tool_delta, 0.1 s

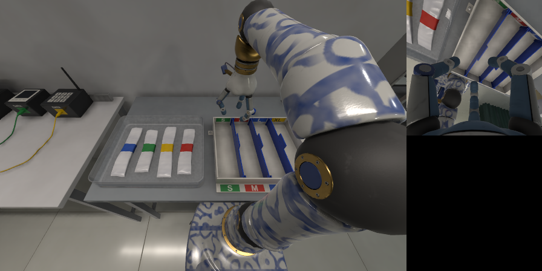R 115 329 372, 0 100 -1, 100 0 1, 60, tips 0 -39 146, 32 19 146, -34 19 146. Base. Head 0 52. Camera 569, 0 78 62, 100 0 0

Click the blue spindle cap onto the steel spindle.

R541528520500501500504t500498500i502501501m498501501 B500500500 E499499
